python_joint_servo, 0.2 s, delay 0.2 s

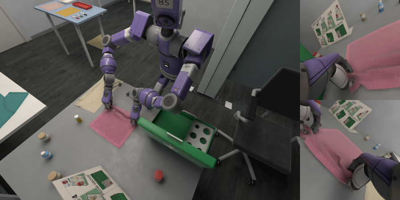R joints 61 61 -75 106 30 -35 42, 450 -219 756, 0 1 -100, 92 40 0, 16, tips 16 37 122, 23 69 124, 6 66 124, -10 40 60. L joints 88 15 -113 102 28 -93 131, 420 18 756, 0 0 -100, -88 -47 0, 18, tips 16 -36 122, 23 -70 125, 6 -68 124, -10 -40 61. Torso joints 448. Base. Camera 736 420 1648, -47 -39 -79, -64 77 1
right.servo_j([1.072, 1.073, -1.313, 1.854, 0.526, -0.610, 0.739])
right.gripper.move(0.016)
right.move_thumb(0.016, 0.037, 0.122)
right.move_index(0.023, 0.069, 0.124)
right.move_middle(0.006, 0.066, 0.124)
right.move_ring(-0.010, 0.040, 0.060)
left.servo_j([1.544, 0.257, -1.971, 1.772, 0.494, -1.615, 2.285])
left.gripper.move(0.018)
left.move_thumb(0.016, -0.036, 0.122)
left.move_index(0.023, -0.070, 0.125)
left.move_middle(0.006, -0.068, 0.124)
left.move_ring(-0.010, -0.040, 0.061)
torso.move(0.448)
base.move(0.000, 0.000, 0.000)

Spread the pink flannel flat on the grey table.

right.servo_j([1.034, 1.120, -1.305, 1.894, 0.498, -0.592, 0.762])
right.gripper.move(0.023)
right.move_thumb(0.015, 0.031, 0.124)
right.move_index(0.023, 0.070, 0.125)
right.move_middle(0.006, 0.067, 0.125)
right.move_ring(-0.010, 0.041, 0.060)
left.servo_j([1.527, 0.276, -1.979, 1.831, 0.474, -1.653, 2.313])
left.gripper.move(0.022)
left.move_thumb(0.015, -0.030, 0.124)
left.move_index(0.023, -0.069, 0.125)
left.move_middle(0.006, -0.067, 0.124)
left.move_ring(-0.010, -0.041, 0.060)
